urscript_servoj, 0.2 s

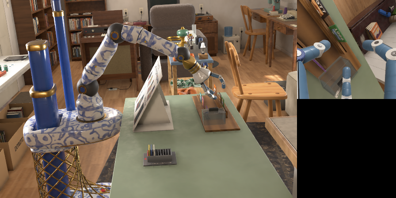R joints 28 29 12 88 9 25 38, 688 -184 134, 63 -5 -77, 30 -90 31, 67, tips 0 -41 147, 36 20 147, -36 21 147. Torso joints 402. Base. Camera 212 -1922 721, 8 94 -32, 99 -10 -6
servoj([0.4928, 0.5060, 0.2018, 1.5365, 0.1626, 0.4431, 0.6705])
rq_move(136)
set_thumb([0.000, -0.041, 0.147])
set_index([0.036, 0.020, 0.147])
set_middle([-0.036, 0.021, 0.147])
set_torso([0.402])
set_base([0.000, 0.000, 0.0000])

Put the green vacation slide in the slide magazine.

servoj([0.4238, 0.5277, 0.1684, 1.5162, 0.1388, 0.4233, 0.7220])
rq_move(135)
set_thumb([0.000, -0.042, 0.147])
set_index([0.036, 0.021, 0.147])
